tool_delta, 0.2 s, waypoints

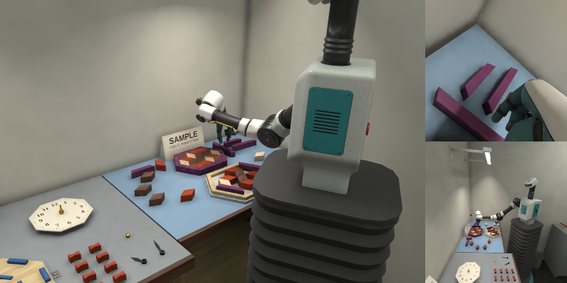R 66 655 1548, -4 100 -4, 71 6 71, 16, tips 15 25 124, 15 69 125, 6 43 74, -10 40 66, -21 39 59. Base. Camera 730, 1 39 92, 100 -2 0

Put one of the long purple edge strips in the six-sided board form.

R517514508503501508501t500500500i500500500m500500500l500500500 B500500500
